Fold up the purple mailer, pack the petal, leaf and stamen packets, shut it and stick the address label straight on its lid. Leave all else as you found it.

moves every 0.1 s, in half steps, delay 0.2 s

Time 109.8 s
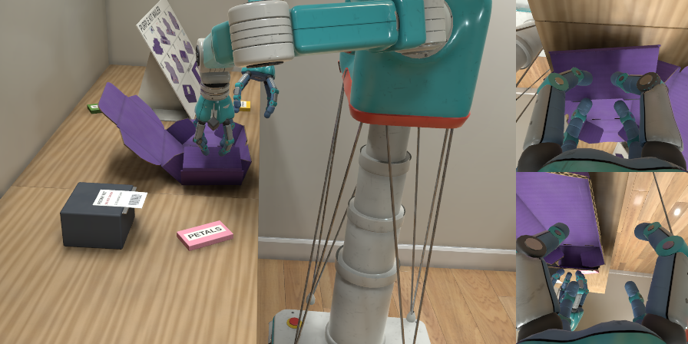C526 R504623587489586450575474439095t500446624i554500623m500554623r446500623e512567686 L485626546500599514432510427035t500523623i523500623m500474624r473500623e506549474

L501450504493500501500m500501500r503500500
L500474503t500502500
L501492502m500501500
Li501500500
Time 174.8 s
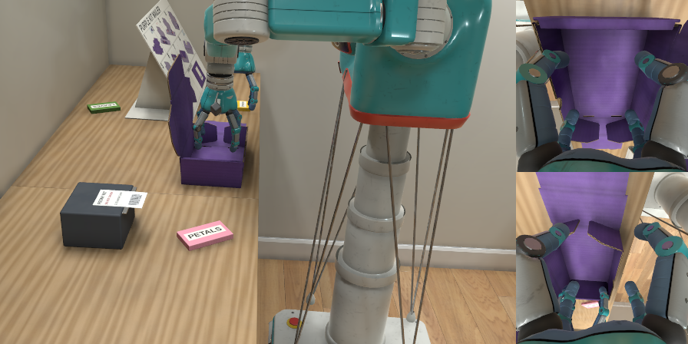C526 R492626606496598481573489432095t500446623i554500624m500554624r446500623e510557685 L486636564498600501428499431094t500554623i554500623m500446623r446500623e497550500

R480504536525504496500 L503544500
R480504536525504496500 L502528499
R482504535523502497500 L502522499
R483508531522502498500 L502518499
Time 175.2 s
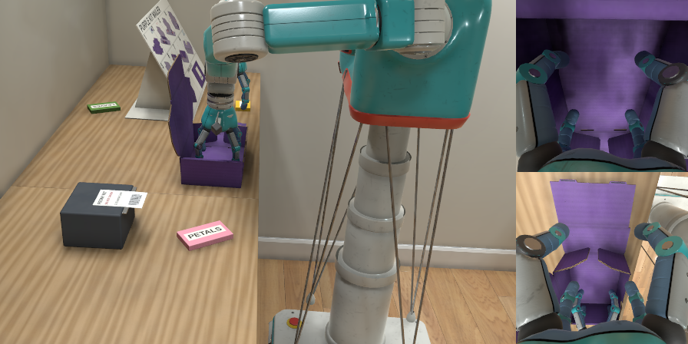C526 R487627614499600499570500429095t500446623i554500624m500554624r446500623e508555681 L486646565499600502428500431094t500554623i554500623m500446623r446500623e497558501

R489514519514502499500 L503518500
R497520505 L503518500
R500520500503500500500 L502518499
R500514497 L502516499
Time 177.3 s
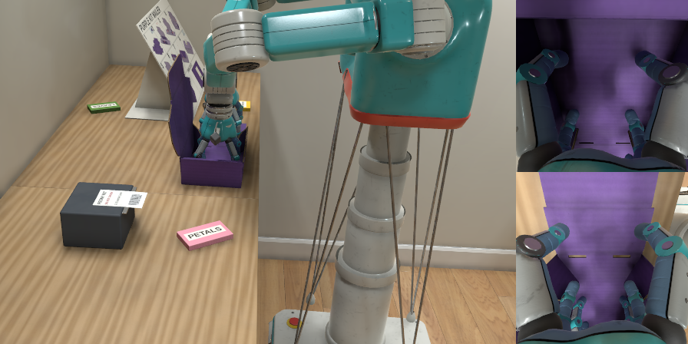C526 R485642598501599510569507428093t500446623i554500624m500553623r446500623e504565658 L486651565500600501428501431095t500554623i555500623m500446623r446500623e497561503

R502496567498500501500r499500499 Lm500498500
R503494584492500499500 Lm500498500
R503484592472500499500m500501500
R504474586453500501500m500500501
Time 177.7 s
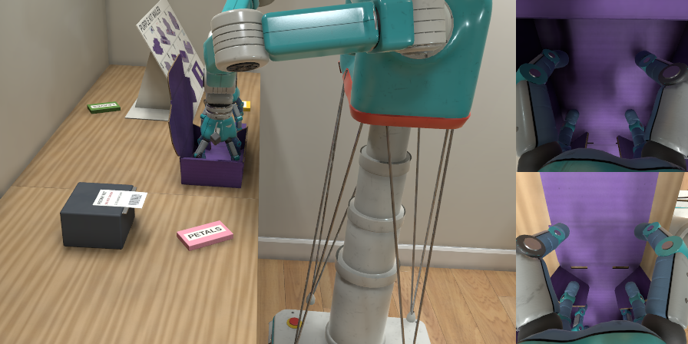C526 R485641610501600507569505428095t500446623i554500624m500555622r446500623e506563671 L486651565500600501428500431095t500554623i555500623m500446623r446500623e497561503

R504474570452502500500m500499501r500500501 Li496500502
R503478546462500500500
R500486523477500500500
R499496508
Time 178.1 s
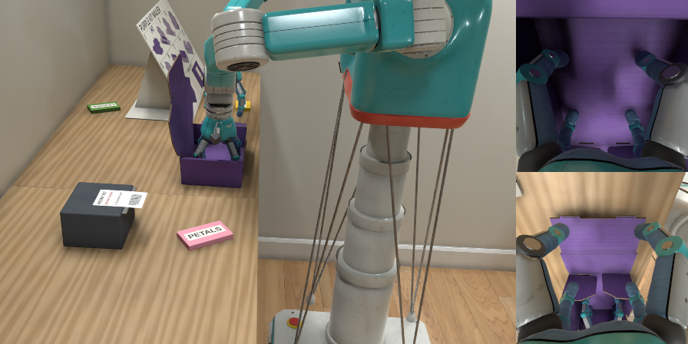C526 R486636625500597475569482430095t500446623i554500624m500555623r445500623e519562698 L486651565500600500428500431096t500554623i555500623m500445623r446500623e497561503

Li495500502
hold
R502502499
R500518500
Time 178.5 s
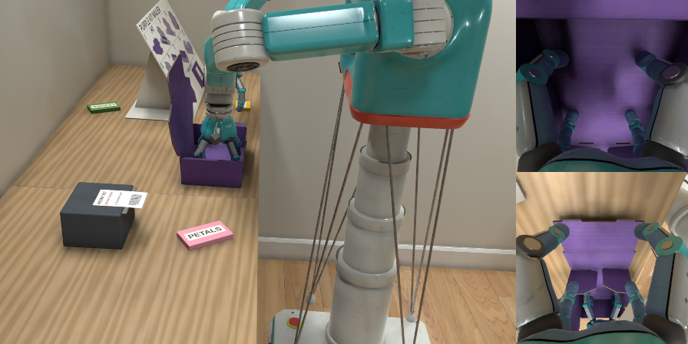C526 R485636626500596472569480430095t500446623i554500624m500554623r445500624e520562700 L486651565500600500428500431096t500554623i555500623m500445623r446500623e497561503

R499536498 L503516498504500505500m500499499
R499542498
R500538500 Li495500501
R500532497 Lm500501500
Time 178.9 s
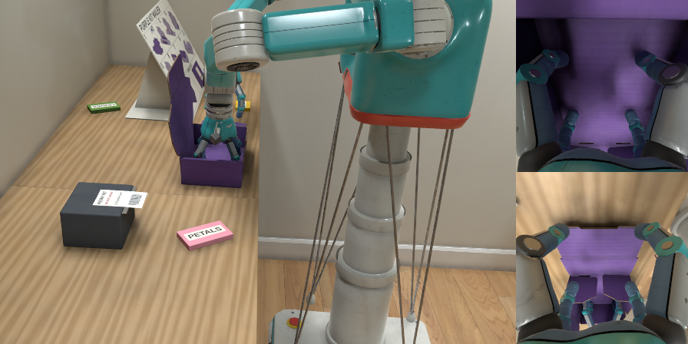C526 R485643626500596472569480430095t500446623i554500624m500554623r445500624e520566699 L486651565500600500428500431096t500554623i555500623m500445623r446500623e497561503

R499526496
R500514490
R499500483 Li495500502
R499484483 Lm500502501
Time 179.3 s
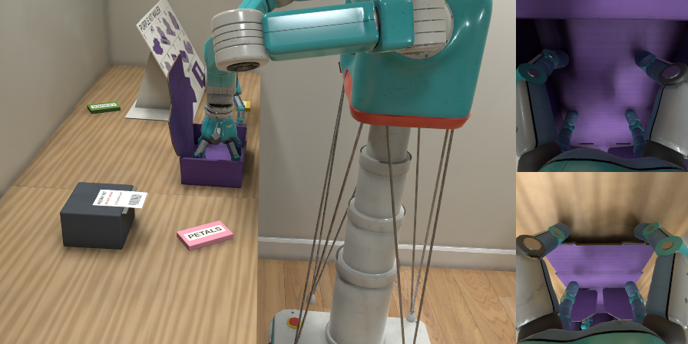C526 R485648625500596472569480430095t500446623i554500624m500554623r445500624e519570697 L486651565500600500428500431096t500554623i555500623m500444623r446500623e497561503

R499470486
R499458483
R500452477 Lm500502501r500500501
R499454470e485472487
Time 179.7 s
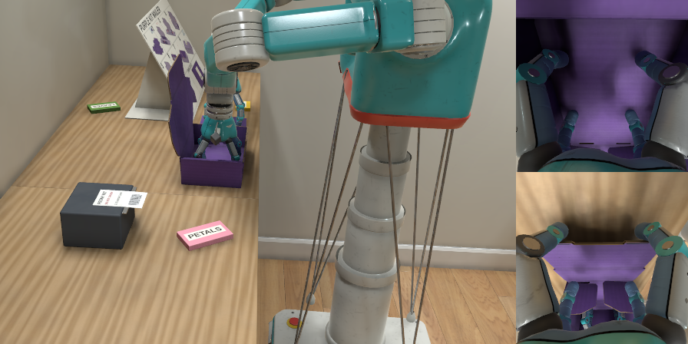C526 R485643621499596472569480430096t500445623i554500624m500554623r445500624e518568696 L486651565500600500428500431096t500554623i555500623m500445623r446500623e497561503

R499462463t500502501 Li494500503m500503501e500502500
R498476458
R499492460
R500498474t500502500 Li494500502r500500499
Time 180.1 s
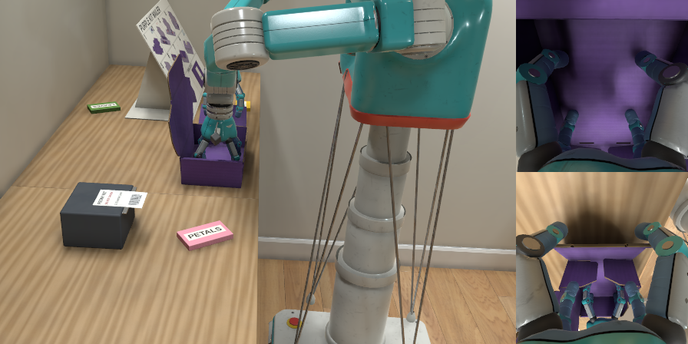C526 R485635614499596472569480430096t500445623i554500624m500554623r445500624e514563692 L486651565500600500428500431096t500554623i555500623m500445623r446500624e497560504

hold
hold
Lm500503500
R500498497
R498494481497500500500
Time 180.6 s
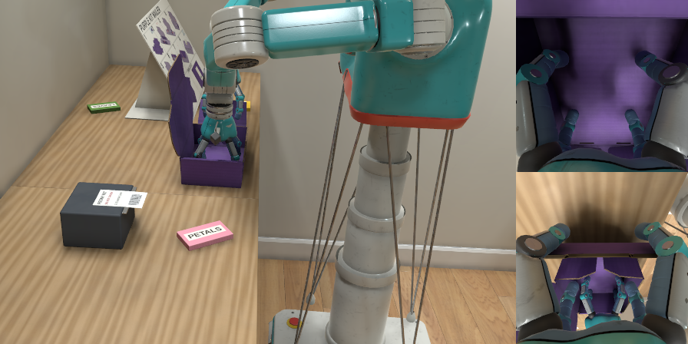C526 R485635611500596472569480430094t500446623i554500624m500554623r445500624e513564689 L486651565500600500428500431095t500554623i555500623m500445624r446500623e497560504

R499486463493500501500 Li493500501
R499480450493500501500
R499476447493500501500
R499478450493500501500
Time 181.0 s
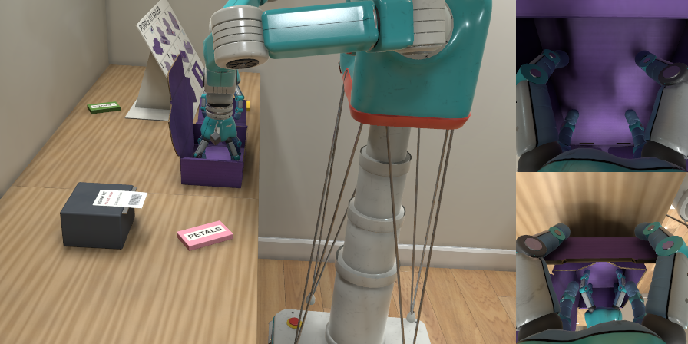C526 R485633604499595468569477431094t500446623i555500624m500554623r446500624e511564686 L486651565500600500428500431095t500555623i555500623m500446623r446500623e497560504

R499480453493500501500i499500500
R498484458493500501500t500500499i499500499
R498488466
R500492480
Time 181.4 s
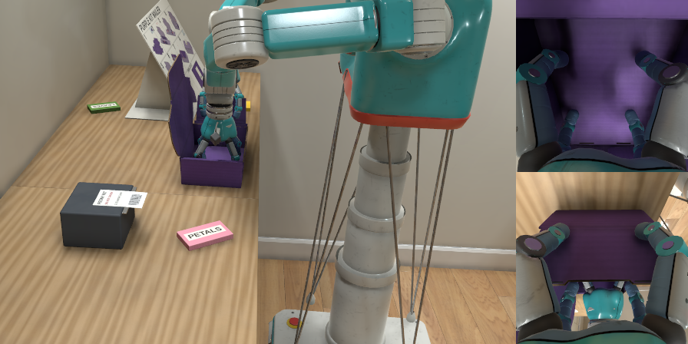C526 R484629594499593463569474432095t500446623i554500623m500554623r446500624e509565680 L486651565500600501428500431095t500555623i555500623m500446623r446500623e497560504

hold
hold
Ri500500501
Rt500501501
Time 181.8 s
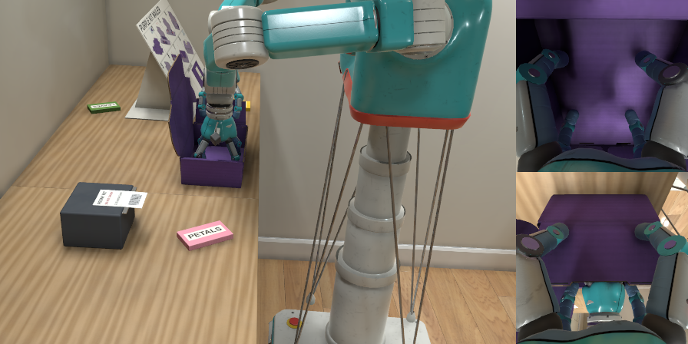C526 R484628591499593463569474432095t500445622i554500623m500554623r446500624e508565678 L486651565500600500428500431095t500555623i555500623m500446623r446500623e497560504

R501498507i490500501m500492500r507500500 Li492500502
R502494522i488500500m500489500r511500500
R502490532i501500500m500489500r511500500
R500488533m500488500r511500500
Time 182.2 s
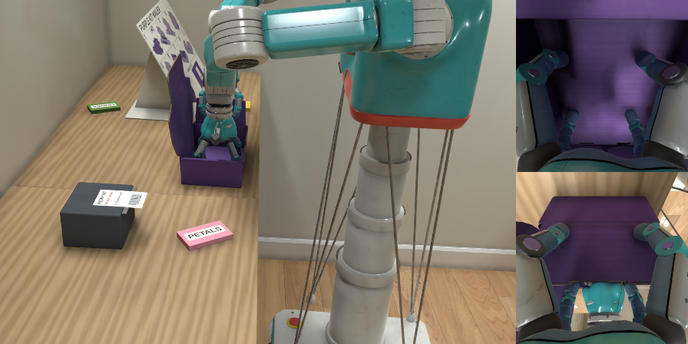C526 R484628594499593463569474432089t500446623i549500624m500549623r451500624e509564680 L486651565500600500428500431095t500555623i555500623m500446623r446500623e497560504

R500486538t500504500i493500499m500495499r505500499
R501482547499500498500t500515499i475500496m500483496r517500496
R502480554t500524497i462500491m500473491r528500491
R502480557t500523496i466500489m500472490r528500490
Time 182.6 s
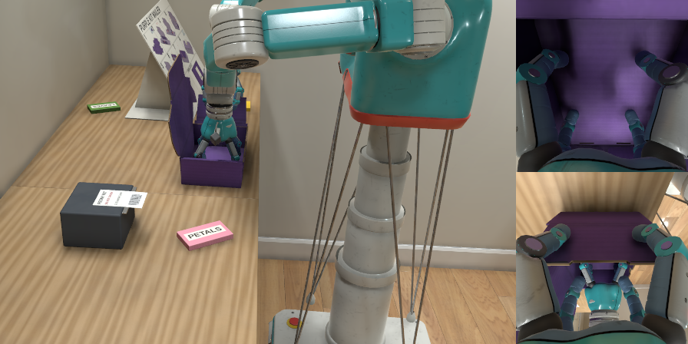C526 R484625602499593462569473433072t500452623i543500623m500537622r462500623e512562688 L486651565500600500428500431095t500555623i555500623m500446623r446500623e497560504

R502484557t500520495i475500491m500478492r522500492
R500488558503500500500t500495502i517500506m500518506r482500506
R503494559m500524509
R501502560503500500500
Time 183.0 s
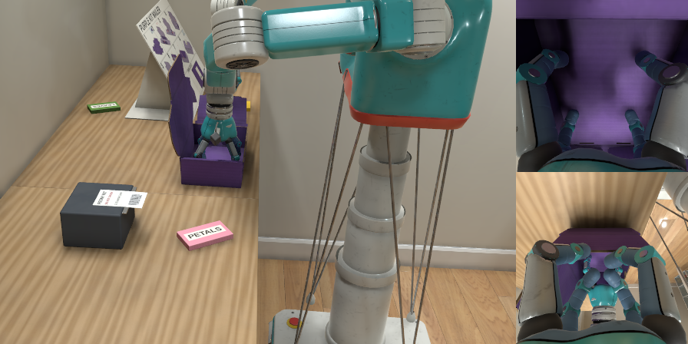C526 R485622615499593463569474432025t500475620i514500616m500513616r486500616e518559698 L486651565500600500428500431095t500555623i555500623m500446623r446500623e497560504

R501508560t500496501e528490532 Li491500502
R501512560503500498500r496500501
R501510547
hold
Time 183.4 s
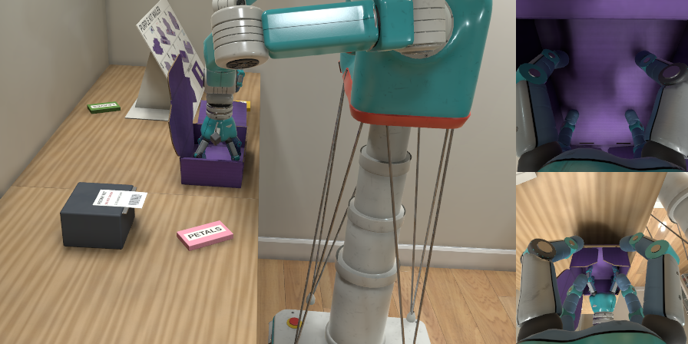C526 R485623629499594465569475432058t500464623i536500623m500535623r464500623e525557706 L486651565500600500428500431095t500555623i555500623m500446623r446500623e497560504

R500498503
hold
R499498498501500502500 Li491500503
R500498500
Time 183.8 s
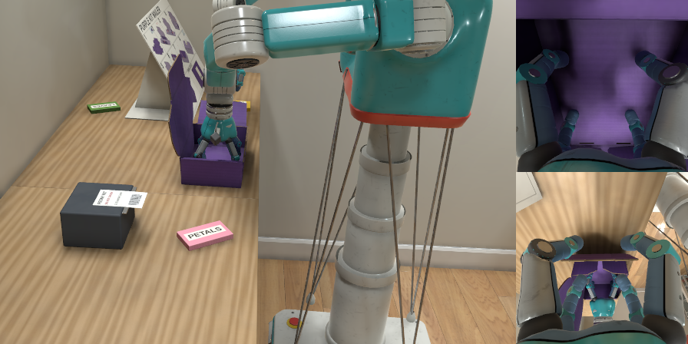C526 R485624631500594465569475432059t500463623i536500623m500536623r463500623e526557707 L486651565500600500428500431095t500555623i554500623m500446623r446500623e497560504

hold
R498508507
R492528519
R491546525500502500500 Li492500502m500501500
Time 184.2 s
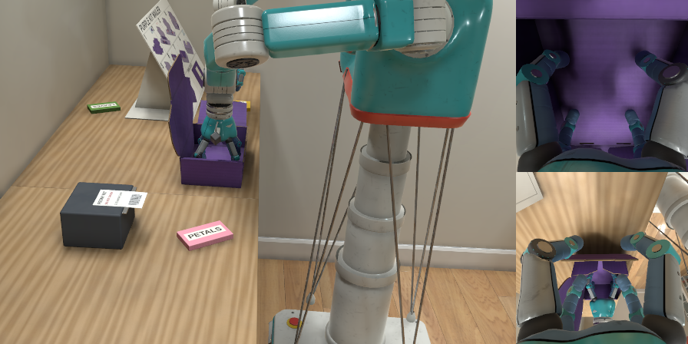C526 R485625632499594466569476432059t500463623i536500623m500536623r463500623e526557708 L486651565500600500428500431094t500555623i554500624m500447623r446500623e497560504

R494558518
R496558501 Li492500501
R498548481
R497524467
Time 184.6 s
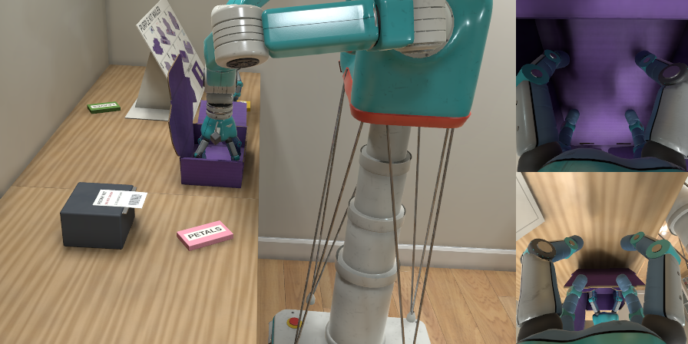C526 R484637635499594466568476431059t500463623i536500623m500536623r463500623e527564707 L486651565500600500428500431094t500555623i554500624m500447623r446500623e497560504

R498494456 Lm500501500
R498470448 Lm500500501
R499462447m500501500 Lm500500501
R498464448 Lm500499500
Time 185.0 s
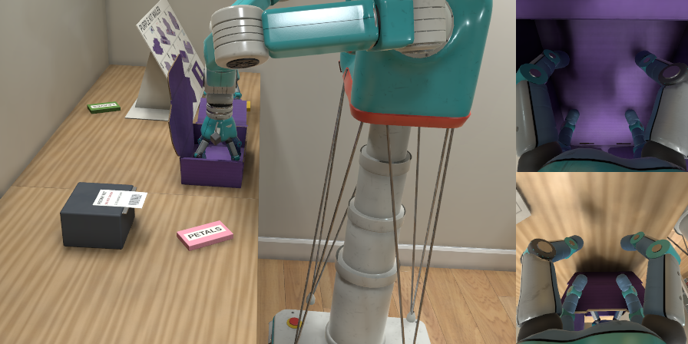C526 R483637626499594466568476431059t500463623i536500623m500536623r463500623e522566702 L486651565500600500428500431094t500555623i554500623m500447623r446500623e497560504

R497466444
R496472442e469488461
R497478441
R498486443
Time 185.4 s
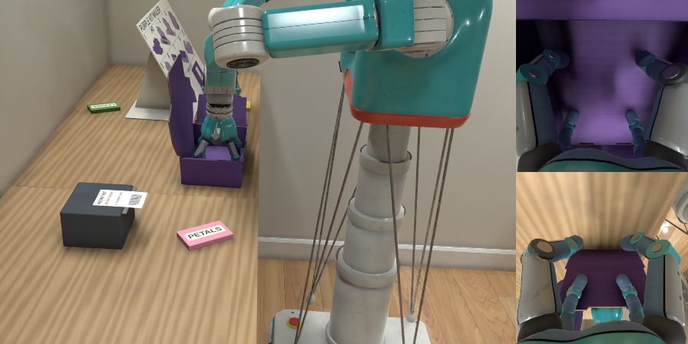C526 R483631614499594465568476431059t500463623i536500623m500536623r463500623e516563695 L486651565500600500428500431094t500555623i554500623m500447623r446500623e497560504

R498496446
R498508448
R499518453
R499526460502500499500
